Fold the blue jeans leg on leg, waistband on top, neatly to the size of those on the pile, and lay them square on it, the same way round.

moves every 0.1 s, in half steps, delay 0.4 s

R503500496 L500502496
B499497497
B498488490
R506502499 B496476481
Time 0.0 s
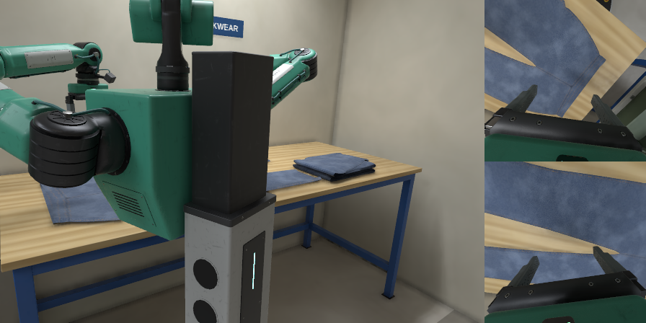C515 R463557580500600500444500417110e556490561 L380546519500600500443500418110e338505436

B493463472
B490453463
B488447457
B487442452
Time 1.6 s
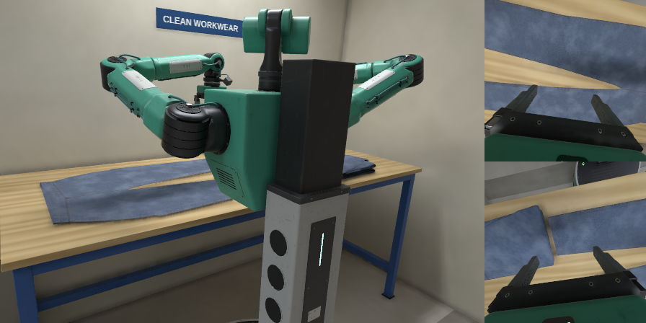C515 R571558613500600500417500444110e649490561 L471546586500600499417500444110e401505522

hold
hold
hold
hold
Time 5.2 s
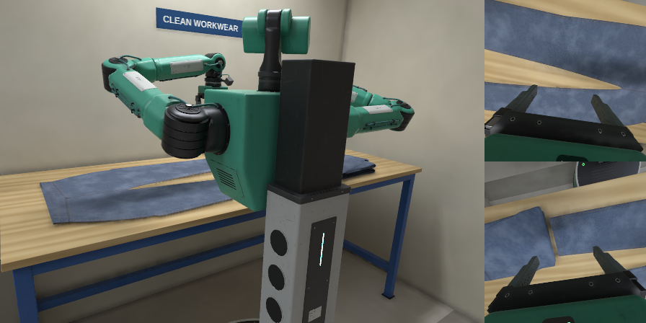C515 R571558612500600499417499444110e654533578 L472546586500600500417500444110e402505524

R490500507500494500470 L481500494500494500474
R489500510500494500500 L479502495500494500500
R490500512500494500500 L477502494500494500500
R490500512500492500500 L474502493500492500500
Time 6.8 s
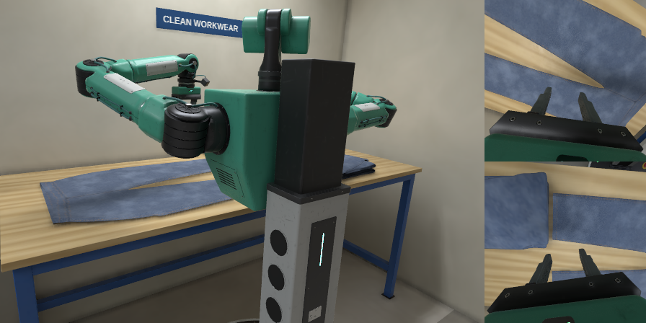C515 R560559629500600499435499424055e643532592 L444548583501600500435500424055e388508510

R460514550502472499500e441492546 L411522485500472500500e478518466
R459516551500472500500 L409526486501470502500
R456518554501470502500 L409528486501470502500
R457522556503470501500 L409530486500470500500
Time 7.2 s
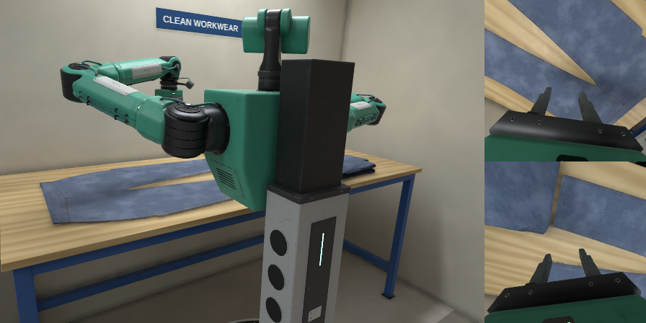C515 R552561639500600499450499413055e636531599 L427551581500600500451500413055e382511501

R457522556502470499500 L408532487500470500500
R457524556502470499500 L407534485501468502500
R457524556503468501500 L407538485501468502500
R458526553501468502500 L409538486500468500500
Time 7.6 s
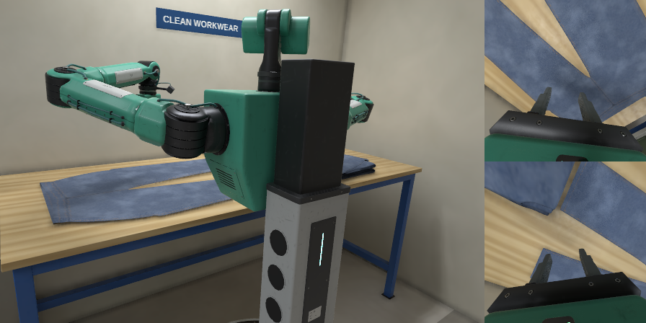C515 R543565652500600499471499404055e626530607 L407557579500600500471500404055e376514491

R458528553501470502500 L412538487500468500500
R460528552502470499500 L415538488501470502500e497520499
R461528552502470499500 L419540488501472502500e499520507
R462528549503472501500 L424536488501470502500e501518515
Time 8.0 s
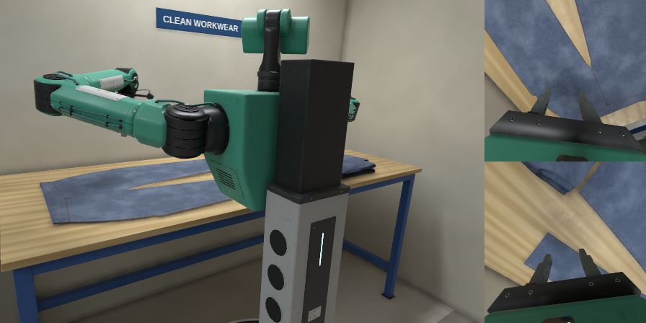C515 R534570665500600500494500400055e614531613 L387565577500600500495500400055e372519483

R466528547503474501500 L429536489501472502500
R468526546503474501500 L432536490501474502500
R469526541501476502500 L436536490502478499500
R472528537500480500500 L441534490502482499500
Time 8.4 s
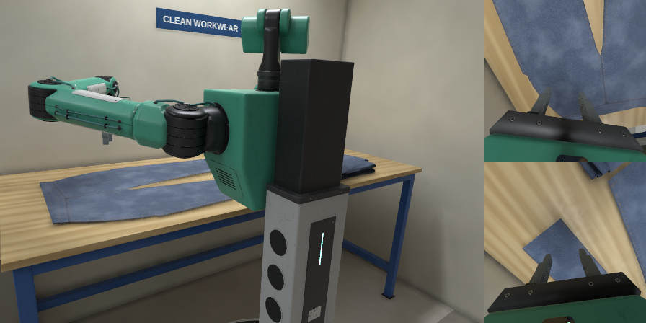C515 R525576677500600499517499401055e602533619 L368573575500600500518500402055e371523479

R475530533502482499500 L448536491501484502500
R477532530503484501500 L453538493501484502500
R480534526501486502500 L458536493500486500500
R482532525501488502500 L464536492500488500500
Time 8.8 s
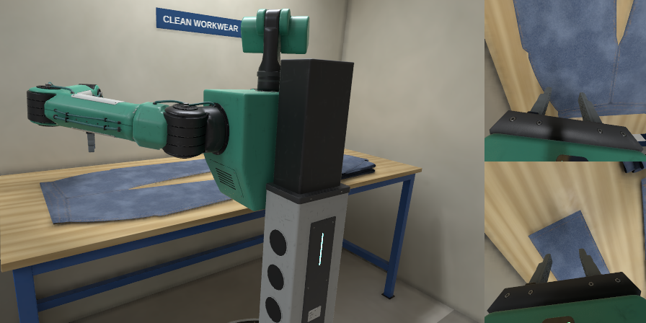C515 R518582687500600499535499406055e589534622 L353581573501600500536500407055e370526478

R483530520502490499500 L468532494501490502500
R486528516502490499500 L472530494501490502500
R489526514500492500500 L478526496500492500500
R492522511500492500500 L479524495500494500500
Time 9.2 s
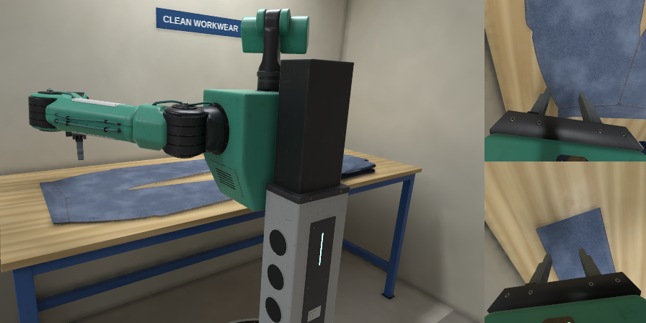C515 R512589694500600499546500411055e579537624 L343589572501600500546500411055e370530479

R493520508503494501500 L484520495501494502500
R494516505503494501500 L486518494501494502500
R496514505500494500500 L488514495500494500500
R495514503500496500500 L489514497500496500500
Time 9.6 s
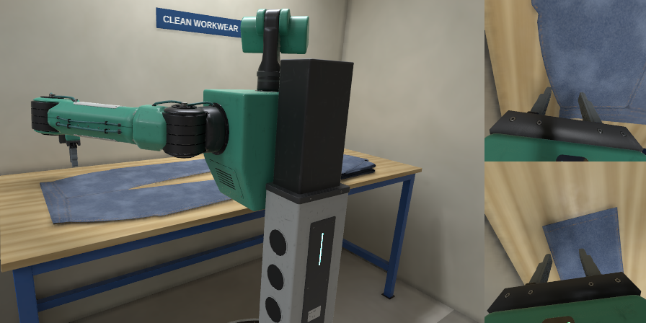C515 R509595699500600499552499414055e570539624 L336595572501600500552500415055e370533481

R496512502500496500500 L492512497500496500500
R497508499 L495510496
hold
hold
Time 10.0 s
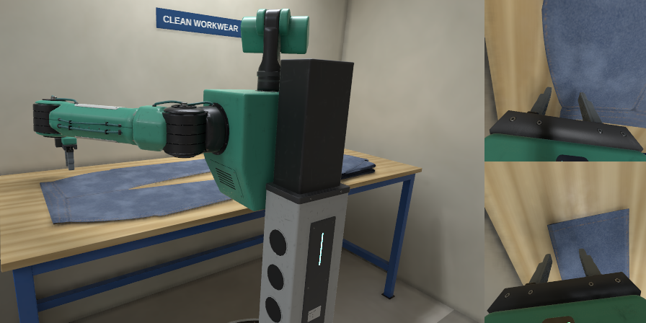C515 R508599701500600500556500417055e565541624 L333599571500600500556500417055e371535482

R503500494
hold
L501500497
hold
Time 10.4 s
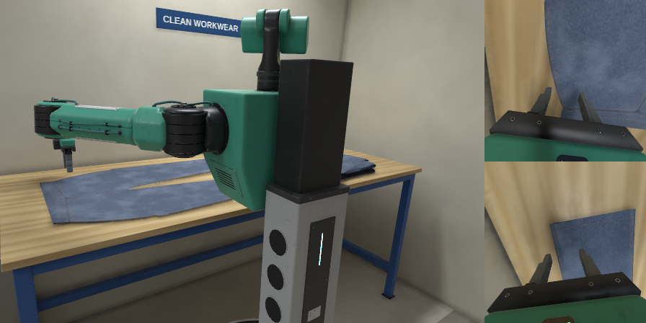C515 R507600702500600500557500418055e562542624 L331600571501600500557500418055e371536483

hold
R505504493500500500490 L503504496501500502490
R508510494 L501510493
R511518494 L499518489498500501500
R515524494501500502500 L498524488
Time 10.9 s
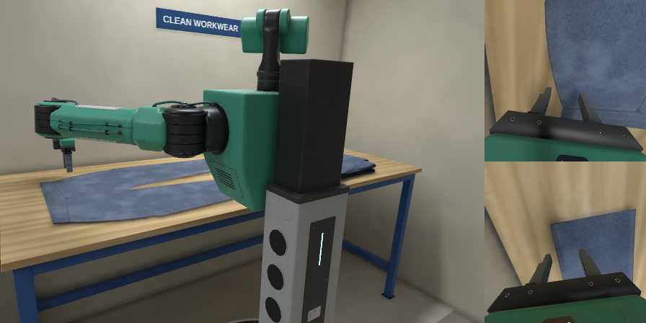C515 R507600703500600500557500418055e562542624 L331600571500600500557500418055e371536483

R518528495 L498526488
R518526495 L497524486
R513518495 L499520489
R509512495 L500514491
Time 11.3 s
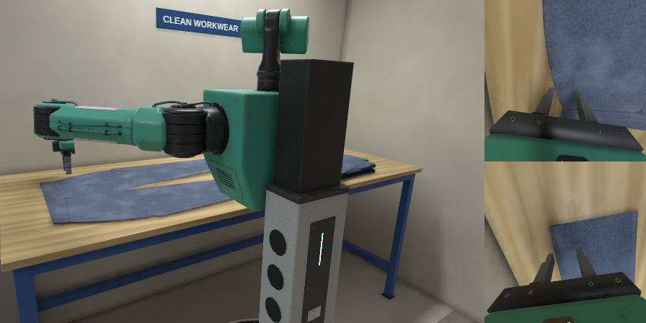C515 R508603703500600500557500418045e562543624 L331603570500600500557500418045e371537483

hold
hold
hold
hold
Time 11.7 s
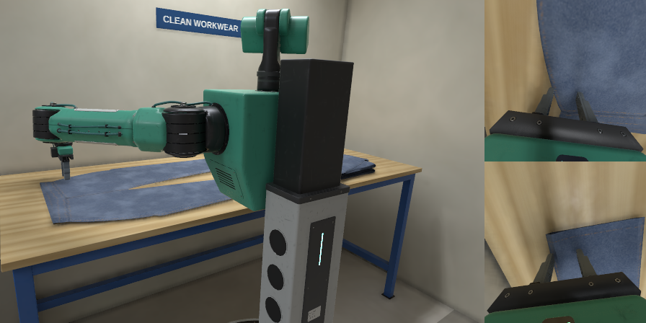C515 R511608703500600500557500418045e564545624 L330608568500600500557500418045e370539482

R504500491
L504500495
R504500491
hold
hold
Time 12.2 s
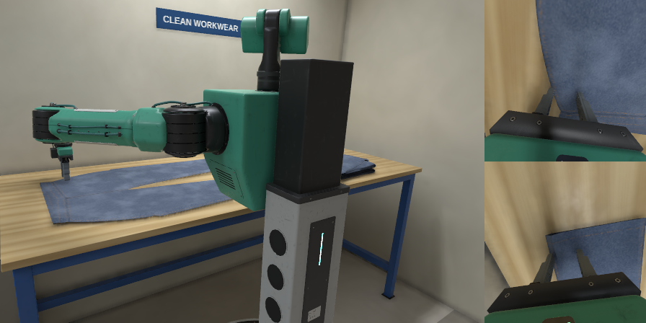C515 R511608703500600500557500418045e564546623 L330608568500600500557500418045e370540481

hold
R503502494
R503504494 L503504496
R503506494 L503506496
R503506492 L503508496
R503506492 L504506498
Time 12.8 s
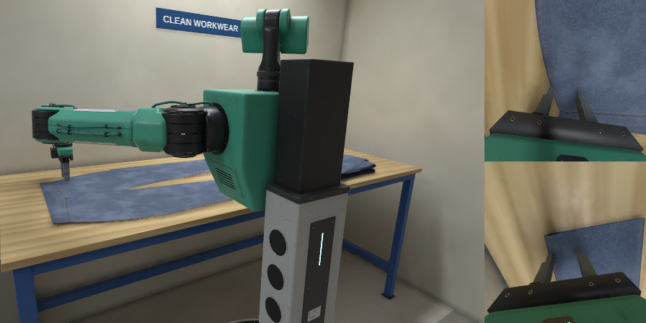C515 R511608703500600500557500418045e565546624 L330608568500600500557500418045e370540481

R502506495 L504506498
R502506495 L503506496
R503506492 L501508497
R503506494 L501508497
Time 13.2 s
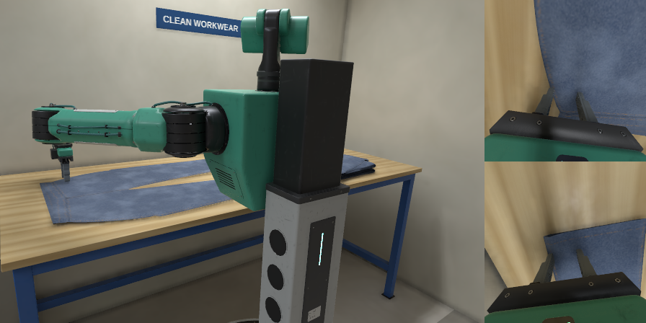C515 R511609703500600500557500418045e565546623 L330609568500600500557500418045e370540481

R503508494 L503508496
hold
hold
hold
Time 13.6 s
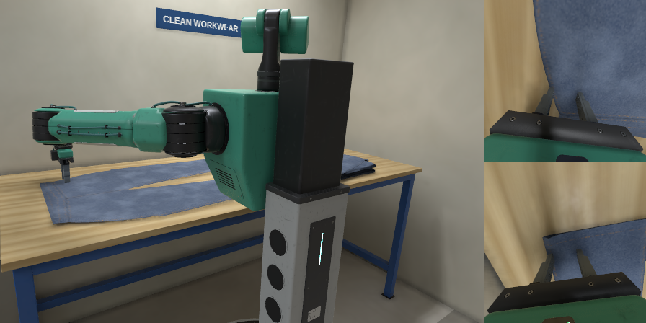C515 R511610703500600500557500418045e565547623 L330611568500600500557500418045e370541481

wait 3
R504508491500500500497 L504508495500500500497
R507508487 L506508490
R510506484 L509508486501500502497
R511508483501500502497 L511508486501500502497
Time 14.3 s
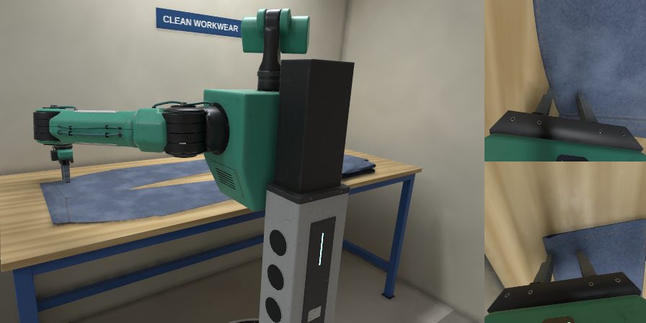C515 R511611703500600500557500418045e564547623 L330611568500600500557500418045e370541482

R512508485 L511508486500500500497
R509506486500500500497 L509508486500500500497
R508508489 L508508489498500501497
R508508489500500500497 L508508489498500501497
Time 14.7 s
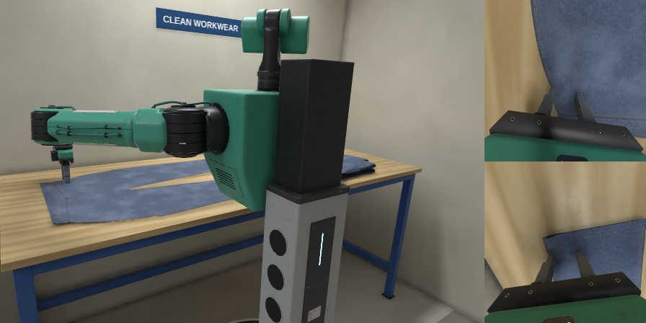C515 R512611701500600500557500418039e566547623 L331611567500600500557500418038e370541480

L506508490500500500497
R507508492500500500497 L504508491500500500497
L503508494500500500497
R504508495500500500497 L503508494498500501497
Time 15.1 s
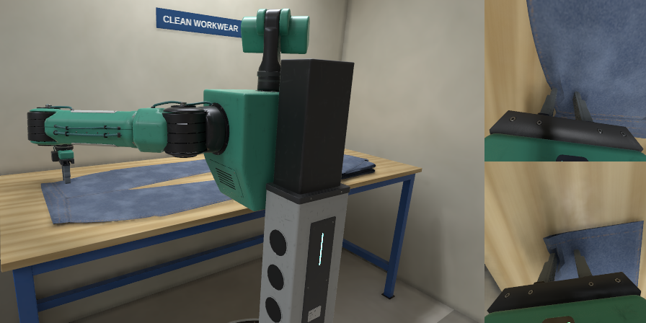C515 R513611700500600500557500418032e570548623 L332611565499600500557500418031e369540477

L503508496498500501497
R504508495500500500497 L503508496500500500497
L503506496500500500497
R503508496502500499497 L501508497500500500497
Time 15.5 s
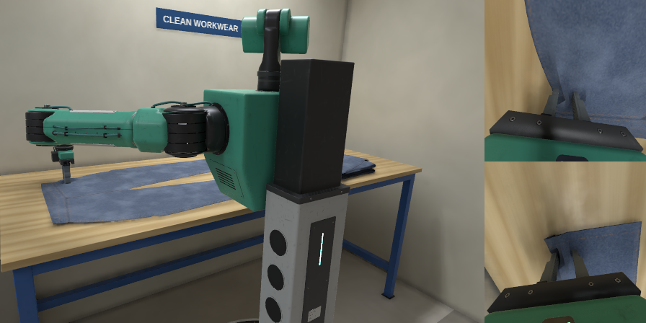C515 R514611699500600500557500418026e572548623 L333611564500600500557500418025e369540476

L501508497500500500497
R503508496500500500497 L503508496500500500497
L503508496498500501497
R503510496500502500497 L501508497498500501497
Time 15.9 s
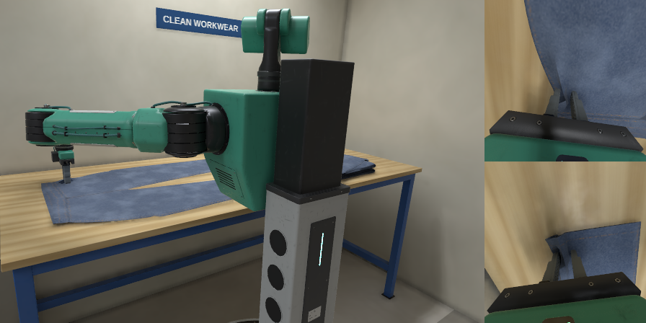C515 R514611699500600500557500418021e572548623 L333611564500600500557500418020e369540476

hold
R504508498500500500497 L501508497500500500497
hold
R503510496500500500497 L503508496500500500497
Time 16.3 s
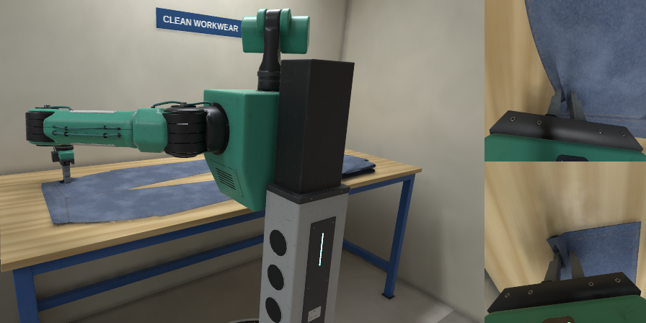C515 R514611699500600500557500418016e572548623 L333611564500600500557500418016e369540476

hold
R504508495500500500497 L501508497498500501497
R504508495500500500494 L501508497498500501494
L503508496500500500495
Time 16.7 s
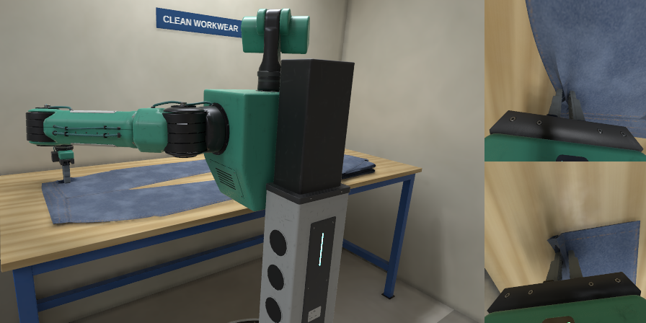C515 R514611699500600500557500418011e572548623 L333611564500600500557500418012e369541476

R504508495 L503508494
hold
R506508495 L503506494
R506508495500500500490
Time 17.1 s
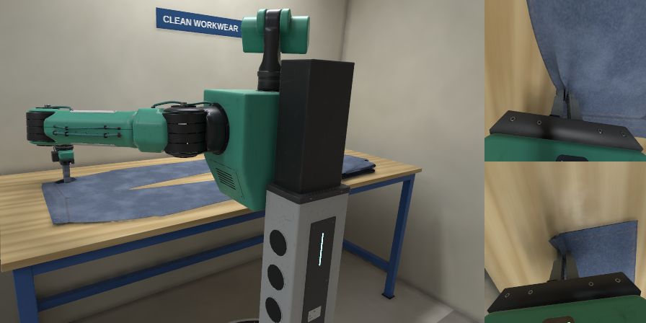C515 R514611699500600500557500418005e572548623 L333611564500600500557500418008e369541476

hold
hold
R504506495 L502508495
L502508495498500501500
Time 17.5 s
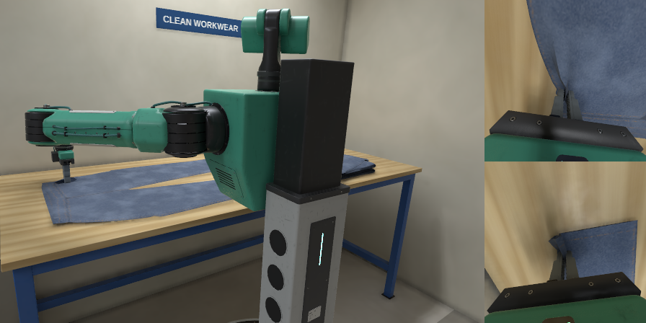C515 R514611699500600500557500418005e573548623 L333611564500600500557500418008e369540476

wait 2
R506502495 L503502494
R506496495 L503498494
R506492495 L501492493
R504486495 L501486493
R506482495 L503480494
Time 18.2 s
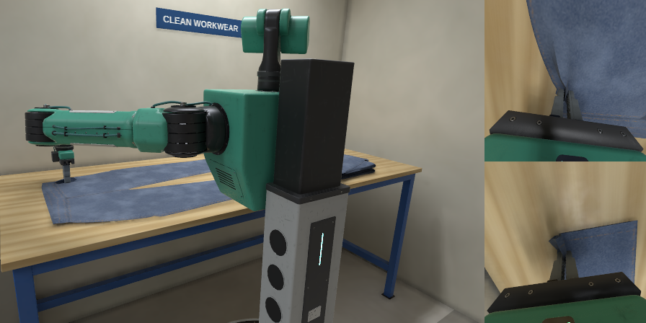C515 R514610699499600500557500418005e573548623 L333611564500600500557500418008e369540476

R506480495 L503476494
R508476494502502499500 L503472492
R509472491 L504470491
R511468490 L506466490
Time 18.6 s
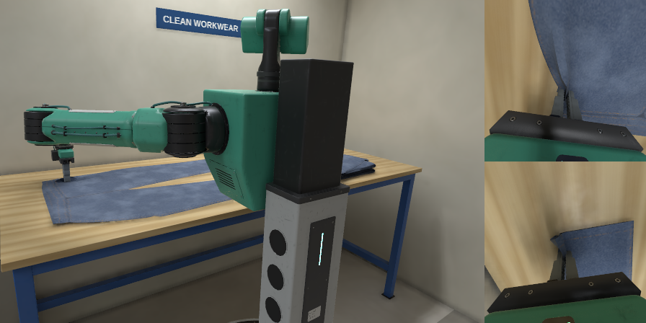C515 R514609699500600500557500418005e574547623 L333609563500600500557500418007e369540475

R512464489 L507460487
R514460484 L510454484
R516458478501500502500 L510452481501500502500
R521454471504500503500 L515446477502500504500
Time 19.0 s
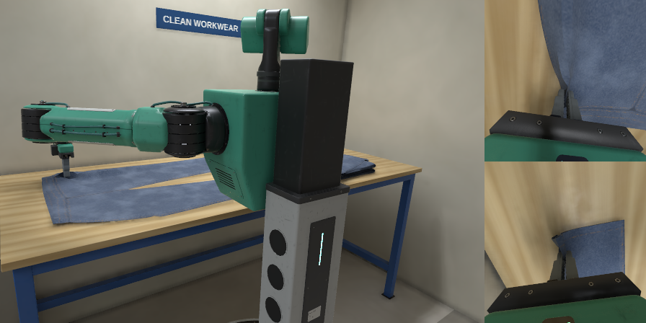C515 R515604698500600500557500418005e576545623 L334603562500600500557500418006e368537473

R529450465504500503500 L518444470504498503500
R533450456504500503500e534482496 L524442463504500503500
R537456449504500503500 L526446459504500503500
R540466448504500503500 L529450456504500503500
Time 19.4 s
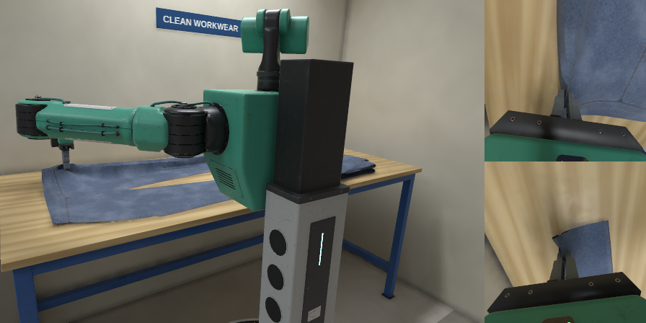C515 R517595695500600501557501418005e582542623 L335594560500600500557500418006e367534469

R540476446504500503500 L531456455505500504500
R542482442505500504500 L532458452505500504500
R544486441505500504500 L534462449505500504500
R546488440505502504500 L535468446507500505500
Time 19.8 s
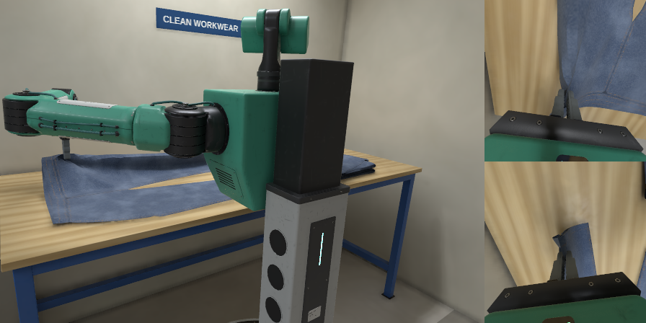C515 R523585686498600504557505418005e596538620 L340582553498600503557504418006e367530458

R545492439506500503500 L534474449507498505500
R542496442506500503500 L532484452505498504500
R538498447505500504500 L529492456504500503500e505498475
R536502452505500504500e535496477 L526496459504500503500
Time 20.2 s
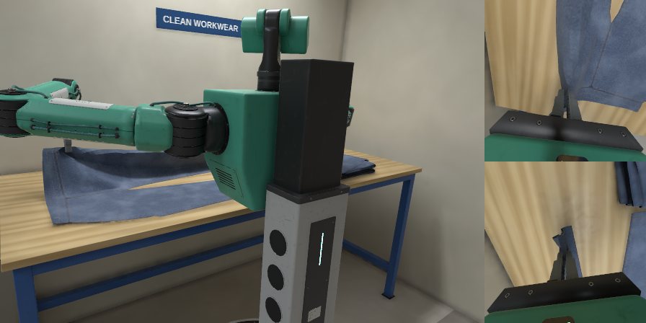C515 R531581674495600508557510418005e612538615 L347573543495600507557509418006e367528445

R535502455505500504500 L524496463505500504500
R531500459504500503500 L519498468505500504500
R528502463504500503500 L518500470504500503500
R525502469504500503500 L515500477504500503500
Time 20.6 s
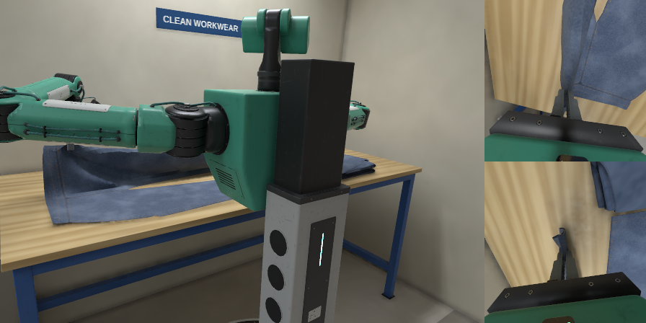C515 R540580662492599513556515419005e626538607 L354570533491599511557514419006e369528433

R522502473504500503500 L514498479504500503500
R519500476 L510498481
R517500480503500501500 L507498483501500502500
R514502484 L507498487501500502500
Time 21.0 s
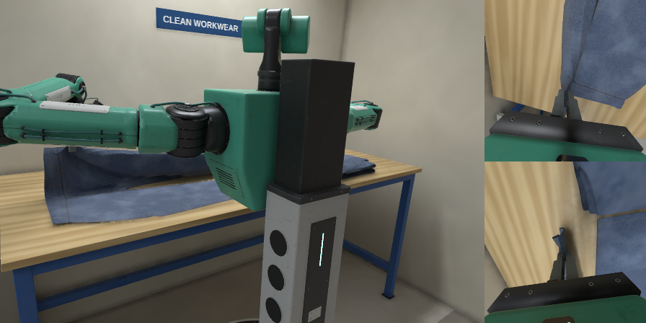C515 R546580653489598516556519419005e635537600 L359569527489598515556518419006e371529424

R512502485503502501500 L508498489
R510502488 L505498488501498502500
R509502491 L503498489
L501500493501500502500
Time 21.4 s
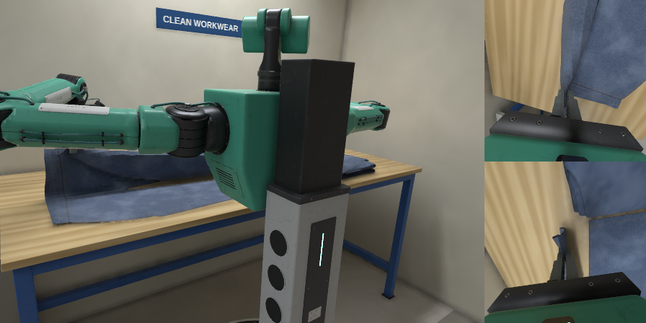C515 R549580648488598518556521420005e640537595 L361569523488598517556520419006e372530420

R505500497
R504500498
hold
hold
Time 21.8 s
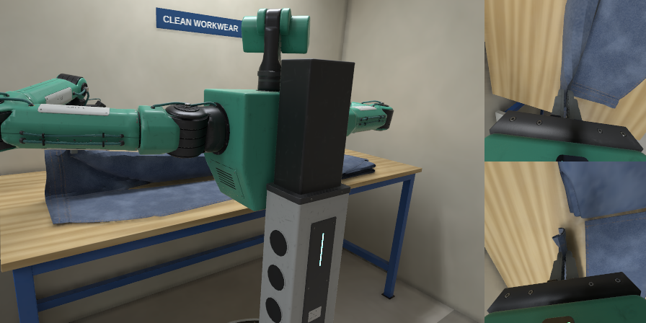C515 R551581645488597519555522420005e642537593 L362569521487598517556521420006e373531418

hold
hold
hold
hold
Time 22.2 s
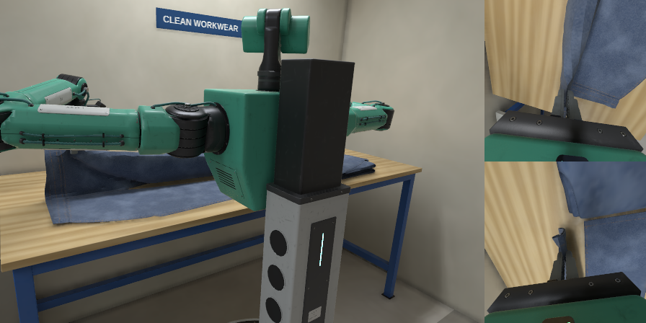C515 R551581645488597518555522420005e643536592 L362569521487598517556522420006e373531417

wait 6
L501498497
R504500495503500501500 L502498495501500502500
R507500492 L504498491
R511500490 L505500488503500501500
R511500487501500502500 L507500487504500503500
R514502484504500503500 L508500485
R518502482 L510500481504500503500
R518500479504500503500 L513502477504500503500
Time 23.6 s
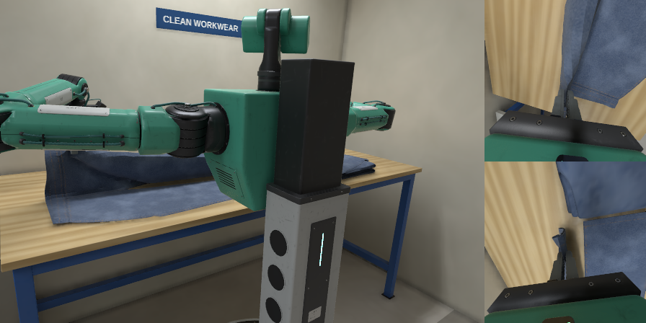C515 R552580644487597519555523420005e644536591 L363569521487597518555522420006e373531417

R519500476504500503500 L514506475505498504500
R523502470506500503500 L516508474505498504500
R526504468506500503500 L518508470506500503500
R529504465506500503500 L521510467507500505500
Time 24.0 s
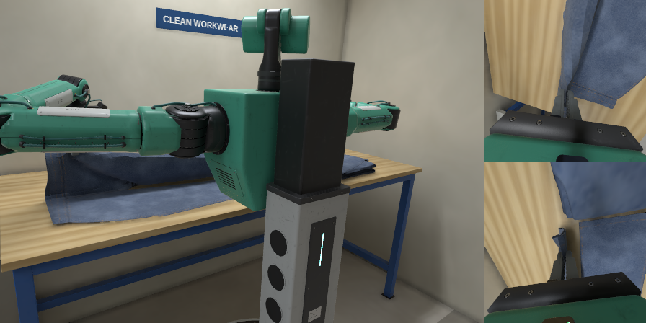C515 R554581641486597521555525420005e647536588 L365570518486597521555525420006e375532413

R530506462507498505500 L522514464507500505500
R530508462507498505500 L524518463507500505500
R532510461507500505500e523500461 L524522460507500505500
R532514461507500505500e523500457 L524528460507500505500
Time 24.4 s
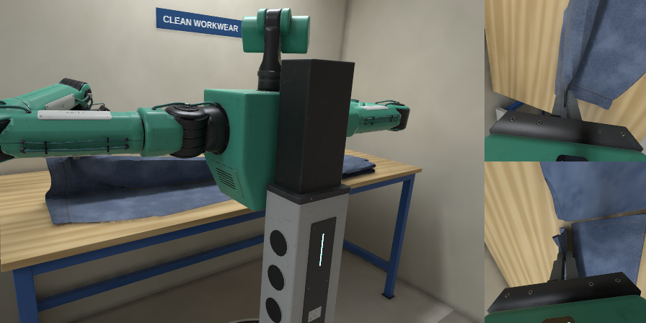C515 R559581634483595525554530422005e653535580 L369571512483596524555530422006e378534406

R532520461507500505500e519496459 L524536460508500507500
R530528462507500505500e518492457 L524542460508500507500e532508466
R528532463509500504500e516492458 L524546463507500505500e531510468
R527536466507500505500 L521548467507498505500
